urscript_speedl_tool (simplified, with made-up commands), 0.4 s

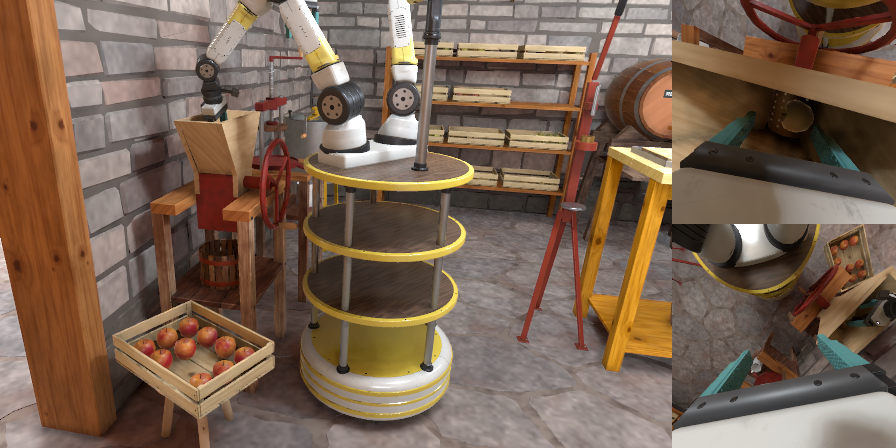R -130 -69 1903, 0 100 0, -74 0 -67, 110. L -410 298 1722, 6 95 29, -17 30 -94, 95. Camera 1237, 1 33 94, 100 -3 0

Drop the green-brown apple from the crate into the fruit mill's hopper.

right: speedl(in_tool([0.000, 0.000, 0.000, 0.00, 0.00, 0.00]), a=5)
right: rq_move(0)
left: speedl(in_tool([-0.002, 0.029, -0.208, 0.00, 0.00, 0.00]), a=5)
left: rq_move(36)
